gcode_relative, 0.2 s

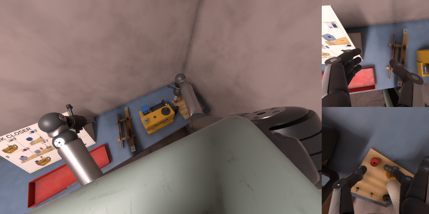R 576 -392 65, 0 -1 -100, 68 -73 1, 40, tips 0 -30 145, 23 103 129, 0 27 146, -23 100 131. L 524 263 253, 40 -4 -92, -9 -100 0, 68, tips 0 44 145, 23 -42 147, 0 -42 147, -23 -42 147. Base. Camera 117 -29 842, 48 -22 -85, -41 -91 0

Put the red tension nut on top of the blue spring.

T1 G91 G1 X-0.7 Y0.6 Z-9.1 A0.5 B-0.1 C0.0 S40.1
T2 G91 G1 X0.0 Y0.0 Z0.0 A0.0 B0.0 C0.0 S68.8
